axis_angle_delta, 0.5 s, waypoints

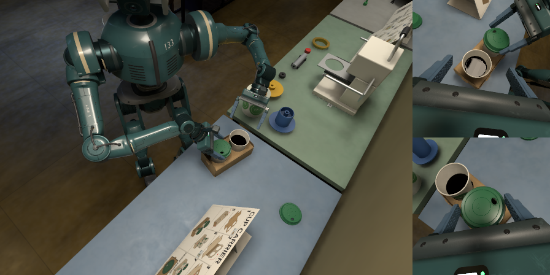R 391 171 908, 28 64 -72, 91 -40 0, 89. L 342 301 967, 47 -57 -67, -76 -65 1, 110. Base. Camera 824 -141 1769, -48 27 -83, 40 92 6

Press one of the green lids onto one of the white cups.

right position: 0.0 0.0 -1.8; rotation: -0.92 0.27 -0.29 0.4; gripper: 8.0
left position: 0.0 0.0 0.0; rotation: -0.02 0.97 0.23 0.1
base: 0.0 0.0 0.0
